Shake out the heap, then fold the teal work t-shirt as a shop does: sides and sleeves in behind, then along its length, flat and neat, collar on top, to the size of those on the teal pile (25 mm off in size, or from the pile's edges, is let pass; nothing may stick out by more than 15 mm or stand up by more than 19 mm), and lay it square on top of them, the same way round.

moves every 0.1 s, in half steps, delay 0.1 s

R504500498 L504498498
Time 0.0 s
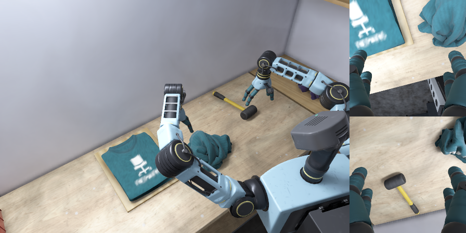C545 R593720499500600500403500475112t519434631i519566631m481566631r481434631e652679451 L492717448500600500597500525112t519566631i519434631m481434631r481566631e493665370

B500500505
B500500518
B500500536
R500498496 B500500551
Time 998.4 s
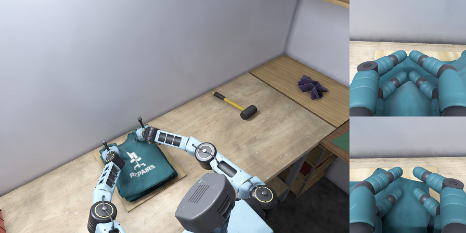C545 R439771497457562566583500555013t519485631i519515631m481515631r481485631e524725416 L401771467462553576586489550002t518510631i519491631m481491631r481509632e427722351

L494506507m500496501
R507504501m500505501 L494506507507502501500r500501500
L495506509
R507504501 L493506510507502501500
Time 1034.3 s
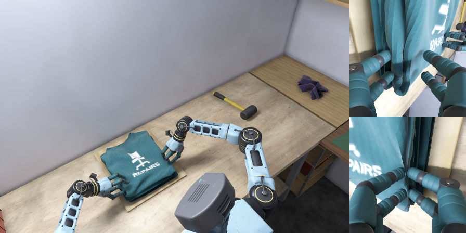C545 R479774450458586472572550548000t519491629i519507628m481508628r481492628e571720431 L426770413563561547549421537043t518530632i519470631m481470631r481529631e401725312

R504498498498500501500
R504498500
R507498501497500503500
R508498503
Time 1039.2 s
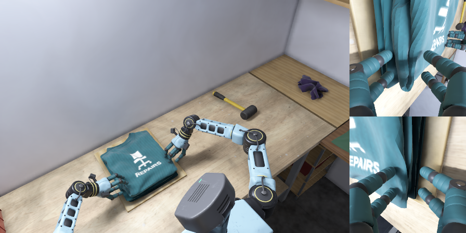C545 R484773453451581467567559545035t519475631i519526632m481525631r481475632e575722430 L425770413563561547549421537044t518530631i519470631m481470631r481530631e401724311

R520486511502502499500t500496500i500504500m500504500r500496500 L485492487t500502500i500498500m500498500r500502500
R514484507504500498500 L485490487499500503500
R508482503505502497500t500495500i500505500m500505500r500495500 L488490488498500505500t500504500i500496500m500496500r500504500
R504478500509502496500 L491486491495500509500m500497500
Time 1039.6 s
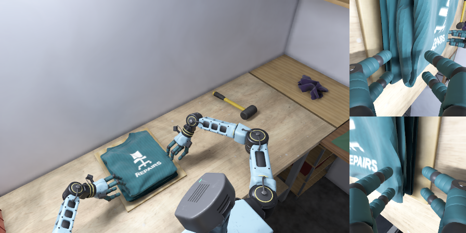C545 R487772455451581468567559545042t519471631i519529632m481529632r481471632e578721430 L422769411563562547550421537046t518532631i519469631m481469631r481531631e401723310

R502474499514502496500t500495500i500505500m500505500r500495500 L492480493492500510500t500504500i500496500m500496500r500504500
R500472496515502495500 L493474494489500514500i500497500
R500470496515504495500t500495500i500505500m500505500r500495500 L495470494489500514500t500504500i500496500m500496500r500504500
R497468495515504493500 L496466495489500514500
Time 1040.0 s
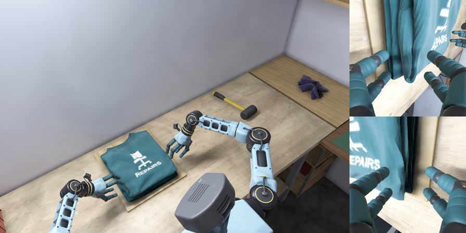C545 R487768455453584474569554548051t519466631i519533631m481533631r481467632e579719430 L421766410559567545554426540054t518536631i519465631m481465631r481535631e401721309

R497466495515504493500t500495500i500505500m500506500r500494500 L497464495489500514500t500504500i500495500m500495500r500505500
R497464493515502493500 L497462495489500514500
R496464495515502495500t500495500i500506500m500506500r500494500 L496462495490500516500t500504500i500495500m500495500r500505500
R495464494515502495500 L498462496490500516500
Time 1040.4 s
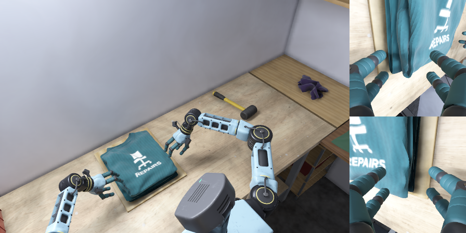C545 R487763455456588482572547551061t519461631i519538632m481539632r481461632e580715429 L419761409553574540560433544063t518540631i519461631m481461631r481539631e401716310

R495464494517504494500t500495500i500506500m500505500r500495500 L499464498488500517500t500504500i500495500m500495500r500505500
R494466492516504492500 L503466501489500520500i500497500
R494468492517502490500t500496500i500505500m500505500r500495500 L503468503490500527500t500505500i500495500m500495500r500505500
R490468492518502487500 L506470504493498532500
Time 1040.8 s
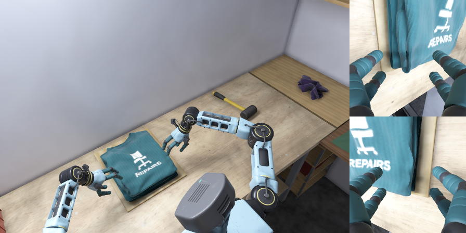C545 R486757454458591491575540553072t519456631i519544632m481544632r481456632e579712429 L419755409546582535566442548071t518544632i519456631m481456631r481544632e402711313

R488468492520502486500t500496500i500505500m500505500r500495500 L508470507494498536500t500505500i500495500m500495500r500505500
R483468492520504486500 L511470510495498537500
R482470490520504486500t500495499i500505499m500505499r500495499 L512470512495498537500t500504500i500495500m500495500r500505500
R480470489518504487500e461464496 L516472515493498538500
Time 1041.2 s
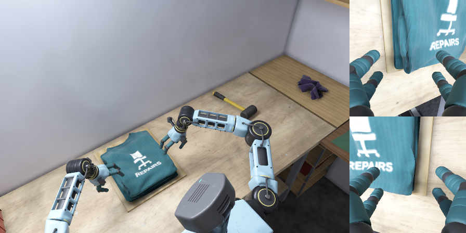C545 R484752454465594501578528556080t519452632i519548632m481548632r481452632e576707429 L419751410529590532575458551081t518549632i519452631m481452631r481548632e404705315

R478468490520504486500t500495500i500505500m500505500r500495500 L517472518493496538500t500504500i500495500m500495500r500505500
R474468492520504486500 L519474522495496537500
R473470490520504486500t500496500i500504500m500504500r500496500 L520474524494498536500t500504500i500496500m500496500r500504500
R473472490518502487500 L519476522493498534500
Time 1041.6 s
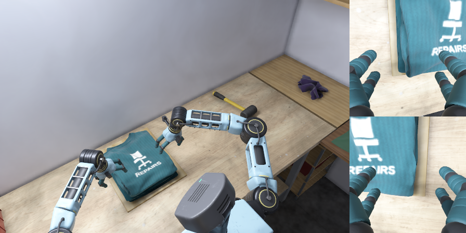C545 R480747453473596512581515556091t519446631i519553631m481553631r481447631e569701428 L422746413508595530581476553089t518553632i519447632m481447631r481553632e408698320

R475474489517502490500t500497500i500503500m500503500r500497500 L519478522494498531500t500503500i500497500m500497500r500503500
R479478492514502492500 L517482518496498526500
R483482492512502492500 L516486515499498522500
R489488494 L511490510499500516500
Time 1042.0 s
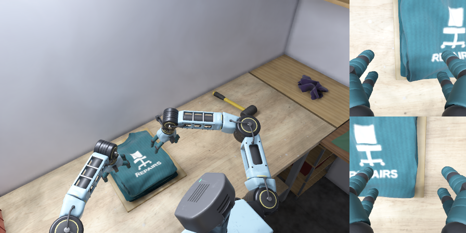C545 R476743452480596522583504556098t519443631i519557631m481557631r481444631e562697427 L424743417491596526583493555096t518556632i519444632m481444631r481556632e413693327

R493492494505502497500 L509494505499500512500
L505496502
R499496498502500499500
hold
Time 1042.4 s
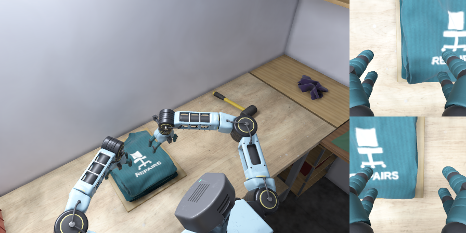C545 R474742451483595526583500555099t519443631i519557631m481557631r481443631e559696426 L425742419483595526583500555097t518557632i519443632m481443631r481557632e416691330

hold
R501500497
hold
Lt500499500i500503500m500503500r500498500
L504498498501500497500t500495500i500509501m500509501r500492501e503496501
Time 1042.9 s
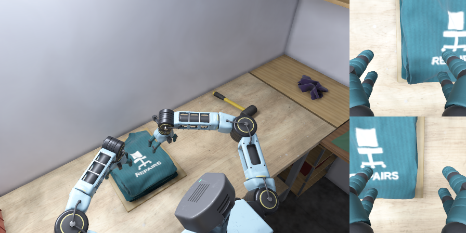C545 R474741451483595526583500556099t519443631i519557631m481557631r481443631e559696426 L425742419483595526584500555097t518557632i519443632m481443631r481557632e416691330

L506498499501500493500t500499500i500503500m500503500r500498500
L510500498504500489500t500494501i500509501m500509501r500491501
L514502498504502485500t500499500i500500499m500500499r500500499
L521504497506502480500t500496500i500505500m500506500r500495500
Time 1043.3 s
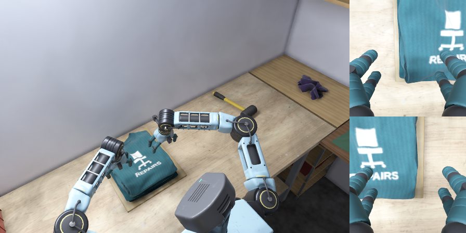C545 R474742451483595526583500556099t519443631i519557631m481557631r481443631e559696426 L426742419486595527583496555086t518552632i519450632m481450632r481551632e416690329

L523504498506502475500t500501499i500500499m500501499r500500499
L528506498508502470500t500493500i500511500m500512500r500489500
L529508496510502465500t500500499i500501500m500501500r500500499
L529512496511502462500t500493500i500511500m500510500r500489500
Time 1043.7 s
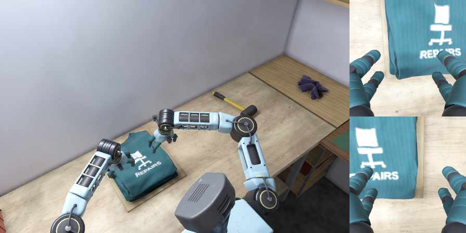C545 R474742451483595526583500556099t519443631i519557631m481557631r481443631e559696426 L431743419501595530583482554077t518549632i519455632m481456632r481546632e413693328

L526514495511504462500t500498499i500498499m500497499r500501499
L524516495511504462500t500496500i500505500m500505500r500494500
L522518496511504462500t500497500i500498500m500498500r500501500
L522518494511502462500t500496500i500506500m500506500r500494500
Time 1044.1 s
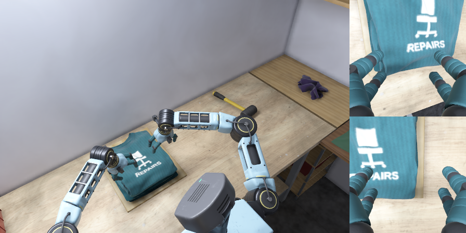C545 R474741451483595526583500556099t519443631i519557631m481557631r481443631e559696426 L435745418522591535577462550070t518545631i519458632m481459631r481542631e409699324

L519520493509502463500t500496500i500501500m500501500r500499500
L516522492509504463500t500494500i500509499m500510499r500491499
L514524492510504460500i500502500m500502500r500498500
L512524492510504460500t500493500i500510499m500510499r500490499
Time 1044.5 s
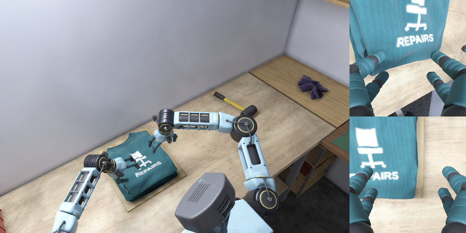C545 R474741451483595526583500556099t519443631i519557631m481557631r481443631e559696426 L439748418541582539568443547060t518539631i519463631m481464631r481537631e405706320

L508524490510502465500t500496500i500502500m500501500r500498500
L506526489511502471500t500494500i500510499m500510499r500490499
L505530487512500477500i500502500m500501500r500498500
L505534487511500482500t500494499i500509499m500509499r500491499
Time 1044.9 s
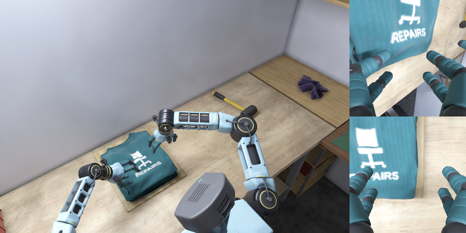C545 R474742451483595526583500556099t519443631i519557631m481557631r481443631e559696426 L440752416557570543556429542047t518533631i519470631m481470631r481531631e403714317

L505536487512500483500t500496500i500502500m500502500r500498500
L503538488513500485500t500494499i500510498m500510498r500490498
L501538488511500486500t500496501i500501501m500501501r500499501
L500534491509500487500t500494499i500509499m500508499r500492499
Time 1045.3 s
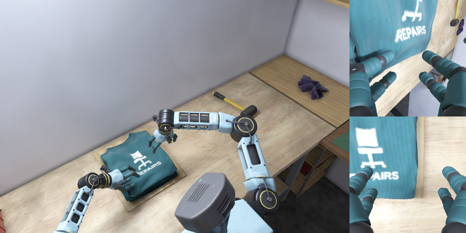C545 R474741451483595526583500556099t519443631i519557631m481557631r481443631e559696426 L441759415563561548549421537034t518527631i519476630m481476630r481524630e401721312

L502532495507500490500t500500501i500498501m500499501r500502501
L501530497t500501500m500498500e501514497
L504528498m500496501
L502526499
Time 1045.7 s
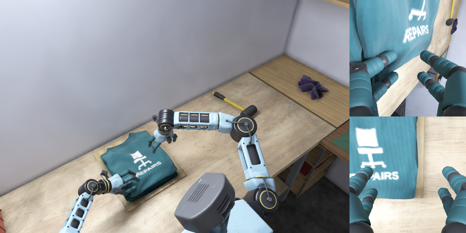C545 R474742451483595526583500556099t519443631i519557631m481557631r481443631e559696426 L441764414566556550544417534032t518525631i519477631m481477631r481524631e401725310

L504524498
L501520497i500499500
L501514497
L499508498
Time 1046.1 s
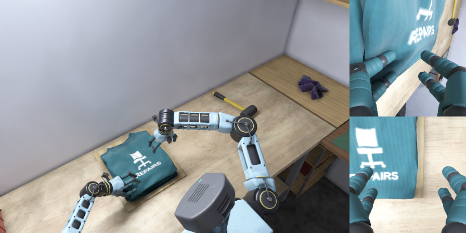C545 R474741451483595526583500556099t519443631i519557631m481557631r481443631e559696426 L441768414567556550544417534034t518526631i519476631m481475631r481525631e401727310

L498504496i500498500
L498502496m500499500
L496500495
L496500495i500497501m500498500
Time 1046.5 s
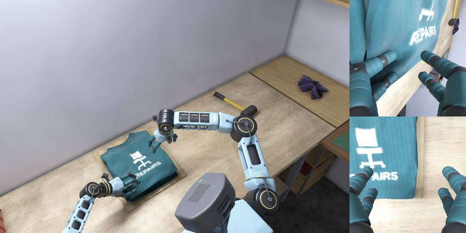C545 R474741451483595526583500556099t519443631i519557631m481557631r481443631e559696426 L440769414566556550544417534033t518526631i519476631m481476631r481525631e401727310

Li500496501
L498500496
Li500496501m500497500
hold
L501500497
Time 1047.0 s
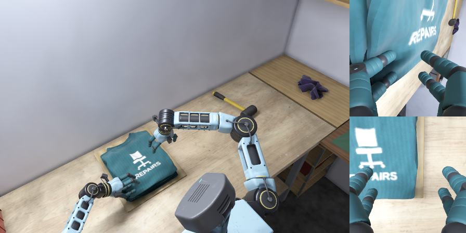C545 R474741451483595526583500556099t519443631i519557631m481557631r481443631e559696426 L440769413566556550544417534034t518526631i519475631m481475631r481525631e401727310

Li500496500
hold
Li500495500
Li500495501
Lm500497501
hold
L501496497
L501492497
L499486498
L500480500
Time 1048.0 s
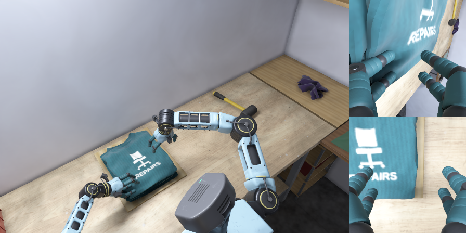C545 R474742451483595526583500556099t519443631i519557631m481557631r481443631e559696426 L440768413566556550544417534036t518526631i519474631m481474631r481525631e401727310

L500472500m500499500
L501470502m500501500
L499470503i500502500
L495476509501502502500
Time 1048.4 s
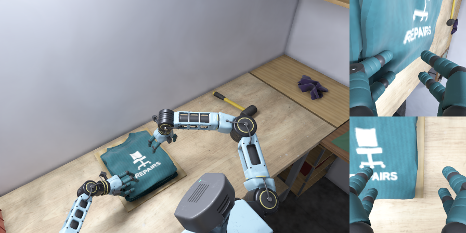C545 R474741451483595526583500556099t519443631i519557631m481557631r481443631e559696426 L439764413566556550544417534038t518526631i519471632m481473632r481525631e401726309

L488480521i500503499
L479484536
L470486549
L466490555m500501500
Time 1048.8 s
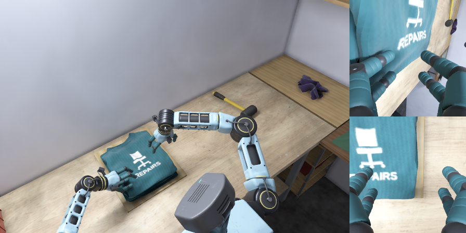C545 R474741451483595526583500556099t519443631i519557631m481557631r481443631e559696426 L437761418567556549545417533035t518526631i519474631m481474632r481525631e402725313

L468492554
L473494546
L481500531
L489506518
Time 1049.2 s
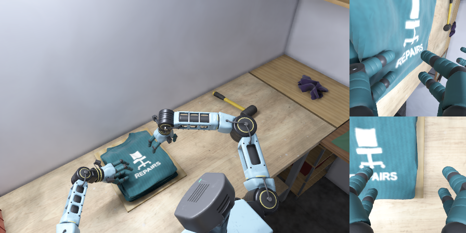C545 R474742451483595526583500556099t519443631i519557631m481557631r481443631e559696426 L431760427567556549545417533035t518526631i519474631m481474631r481525631e405725322

L493518510
L496528506
L499536503
L498538501
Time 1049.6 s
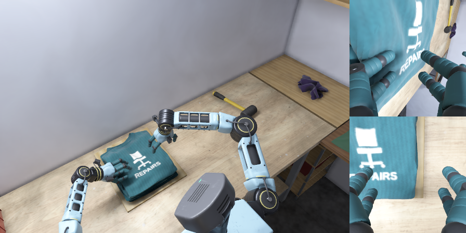C545 R474741451483595526583500556099t519443631i519557631m481557631r481443631e559696426 L430763429567556549545417533035t518526631i519474631m481474631r481525631e406726326

L500532500
L502524499
L499516498
L498508496m500499500
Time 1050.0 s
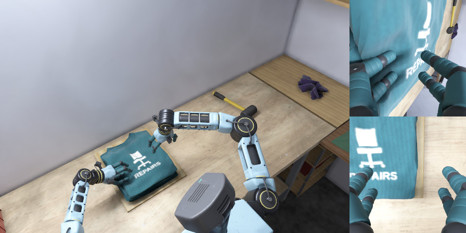C545 R474741451483595526583500556099t519443631i519557631m481557631r481443631e559696426 L430768429566556549545417533033t518526631i519476630m481476631r481525631e407729326

L496504495i500497501
L495504494m500497500
Li500495502
L497502495i500494502m500496500
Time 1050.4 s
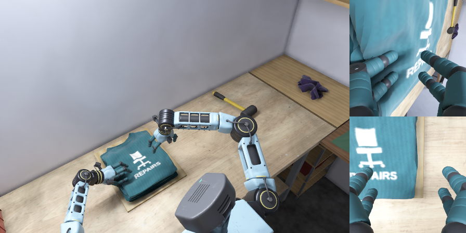C545 R474741451483595526583500556099t519443631i519557631m481557631r481443631e559696426 L429769429566556549545417533031t518526631i519479630m481477631r481525631e407729326

Li500492502m500495500
L498502496m500494500
Li500491502m500494501
hold
Li500490501m500494501
Li500490501
L498502496i500490501
L498498496i500489501m500494501
L498492496
L498486496499498498500i500489501e498486501
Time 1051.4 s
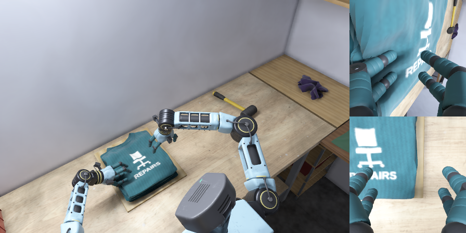C545 R474741451483595526583500556099t519443631i519557631m481557631r481443631e559696426 L429768428566556549545417533033t518526631i519476631m481475631r481525631e407729326

L497478497e499486503
L496470500t500501500i500491500m500496501r500502500e501484502
L496462500500496500500i500493500
L495458503500492500500t500503500i500493500m500498500r500504500
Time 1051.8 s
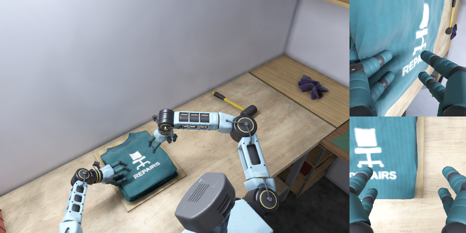C545 R474741451483595526583500556099t519443631i519557631m481557631r481443631e559695426 L428765428566556550545417534041t518526631i519469632m481471631r481525631e407727326

L486456502502486499500i500496500m500501499
L473454504502480499500t500504500i500501499m500499499r500504500
L459452506500476500500i500504499r500503500
L446450507500474500500t500504500i500503500m500497500r500504500
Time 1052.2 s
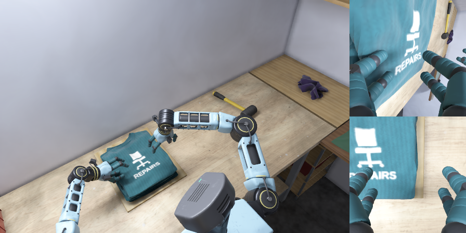C545 R474742451483595526583500556099t519443631i519557631m481557631r481443631e559695426 L425759429563556554542417536049t518529631i519464632m481470631r481529631e405724324

L435452508500474500500t500504500i500501500m500497500r500504500
L429456508500472500500t500503500
L427462509500472500500t500504500i500497500m500496500r500504500
L427468509500472500500t500502500i500498500m500497500
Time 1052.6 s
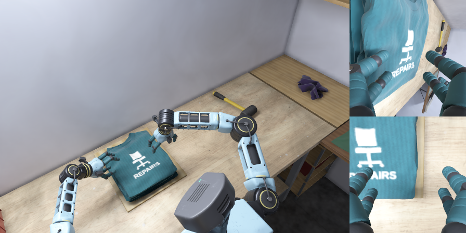C545 R474741451483595526583500556099t519443631i519557631m481557631r481443631e559695426 L415751431554556563536417542051t518533631i519467631m481467631r481533631e404721322

L432478509500474500500t500503500i500497500m500496500r500504500
L438488509502474499500
L444496508503476501500
L446502507503478501500
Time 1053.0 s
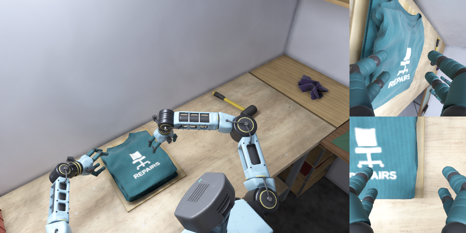C545 R474741451483595526583500556099t519443631i519557631m481557631r481443631e559695426 L403747433544555570529417548056t518536631i519464631m481464631r481536631e404719322

L448508506503478501500
L448512506502478499500
L449518508502478499500
L451522507502480499500
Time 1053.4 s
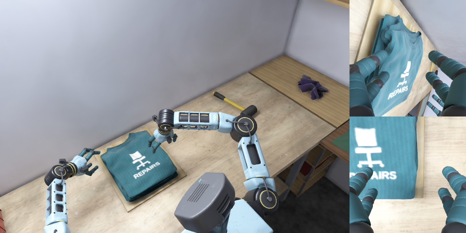C545 R474741451483595526583500556099t519443631i519557631m481557631r481443631e559695426 L393748435535554576522416550057t518537631i519464631m481463631r481537631e405719322

L457524507503482501500
L463524506503484501500
L473520504503486501500
L483514501
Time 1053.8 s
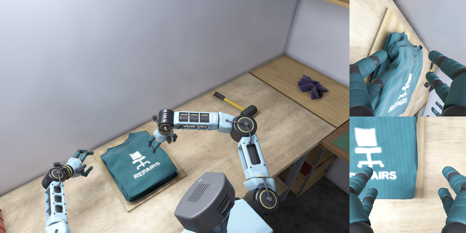C545 R474742451483595526583500556099t519443631i519557631m481557631r481443631e559695426 L385752437527553580517415551057t518537631i519464631m481463631r481537631e405721324

L491508500
hold
L502500499500498500500
L504498498
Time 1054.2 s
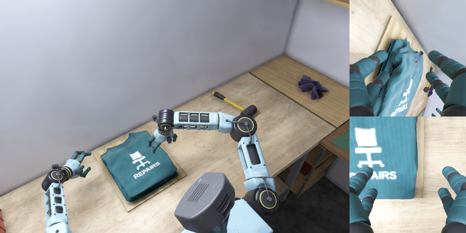C545 R474741451483595526583500556099t519443631i519557631m481557631r481443631e559695426 L382754437524553581515415551057t518537631i519464631m481463631r481537631e406722325

hold
hold
L504498498501500502500m500501500r500499500
L504498498500500504500t500499500i500501500
L503496501500500509500t500496500i500507500m500507500r500493500
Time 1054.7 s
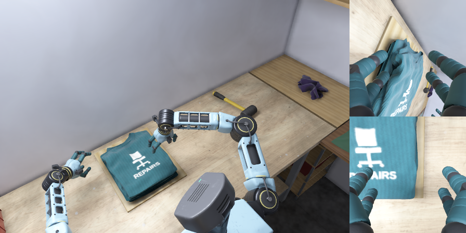C545 R474741451483595526583500556099t519443631i519557631m481557631r481443631e559695426 L382754437523553582514415551057t518537631i519464631m481463631r481537631e406722324

L503496503500500513500t500497500i500502500m500503500r500497500
L503496507498500519500t500495499i500508499m500508499r500492499
L504496509497500523500t500499500i500501500m500501500r500499500
L506494513497502528500t500496500i500506500m500506500r500494500
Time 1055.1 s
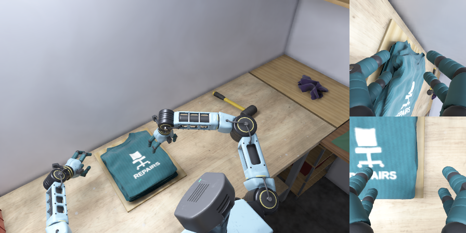C545 R474741451483595526583500556099t519443631i519557631m481557631r481443631e559695426 L382754438520555581520416551050t518533631i519467631m481467631r481533631e405721324

L508496512496502530500t500500501i500500501m500500501r500500501
L509494516494502531500t500496499i500506499m500506499r500495499
L508496516495500533500t500497500i500501500m500501500r500499500e508474514
L508496518497500532500t500496499i500507499m500507499r500494499e509474516
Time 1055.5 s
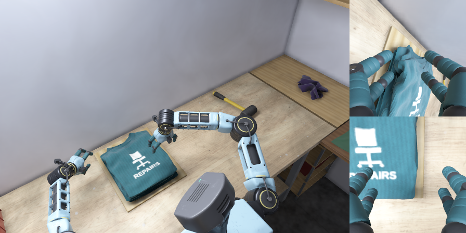C545 R474741451483595526583500556099t519443631i519557631m481557631r481443631e559695426 L383753441511559580534422552044t518531631i519471631m481471631r481529631e406719325

L508496518497500532500t500497500i500501500m500501500r500498500
L510496517497500532500t500496500i500507499m500507499r500493499
L511496519495500533500t500497501i500501501m500501501r500499501
L511498519495500533500t500496500i500508499m500508499r500493499
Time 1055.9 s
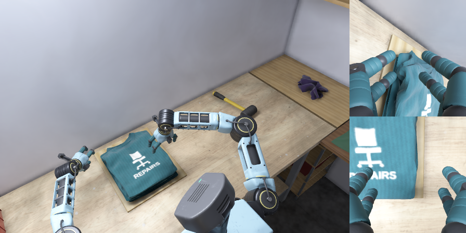C545 R474742451483595526583500556099t519443631i519557631m481557631r481443631e559696426 L383753444500561579548430554035t518526630i519475631m481475630r481525630e407714327

L511498519494500531500i500500501m500501501r500499501
L509498520496500530500t500496499i500507499m500507499r500494499
L510498522496502530500t500497501i500500501m500500501r500499501
L513500523493502532500t500497500i500506499m500506499r500495499
